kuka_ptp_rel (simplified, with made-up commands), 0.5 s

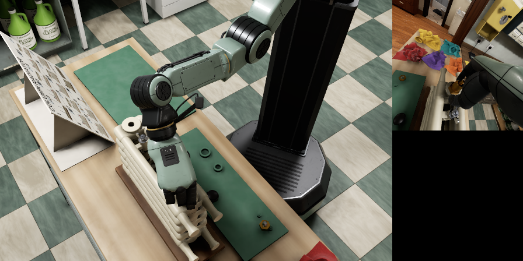R joints 21 50 58 34 -89 -51, 789 -128 259, -3 8 -100, 80 60 3, 27, tips 20 24 148, 20 89 150, 8 52 89, -13 49 80. Torso joints 792. Base. Camera 1227 77 1126, -56 -23 -79, -38 93 0

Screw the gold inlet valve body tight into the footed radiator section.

PTP_REL {A1 0.46, A2 7.76, A3 -16.24, A4 3.85, A5 -1.47, A6 -15.95}
GRIP(27.5)
